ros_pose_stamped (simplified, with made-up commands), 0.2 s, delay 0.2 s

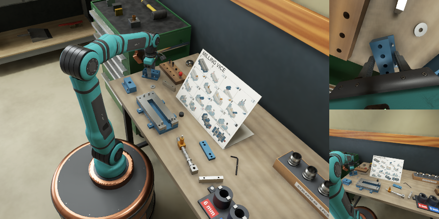R 468 254 844, 0 0 -100, -75 -66 0, 56. Camera -142 -941 1842, 36 62 -70, 87 -50 1
pose: {position: {x: 0.4685, y: 0.2541, z: 0.8442}, orientation: {x: 0.911, y: -0.412, z: 0.002, w: 0.001}}
gripper: {position: 0.0557}

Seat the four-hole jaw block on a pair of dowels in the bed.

pose: {position: {x: 0.4687, y: 0.2541, z: 0.8434}, orientation: {x: 0.911, y: -0.412, z: 0.002, w: 0.001}}
gripper: {position: 0.0157}
